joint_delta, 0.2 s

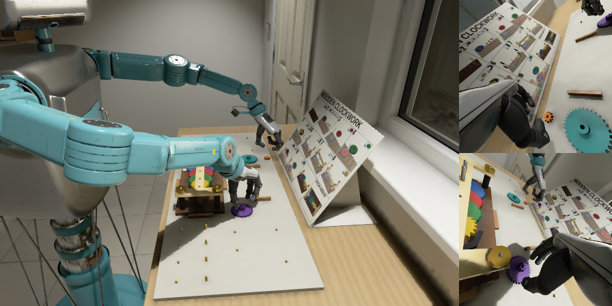R joints 97 42 -111 93 77 -34 19, 560 -156 58, 0 0 -100, 76 64 0, 37, tips 15 21 124, 24 73 125, 6 72 125. L joints 91 17 -110 36 126 -40 -34, 687 171 47, -1 0 -100, -77 64 1, 18, tips 17 -24 107, 17 -70 108, 6 -44 74. Torso joints 321. Base. Camera 480 -863 564, 5 89 -45, 100 -6 -1

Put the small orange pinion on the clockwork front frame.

R500500500500500500500501t500499500i500499500m500500500 L493497503495498504497501t500501500i499500500m500500500 B500500500
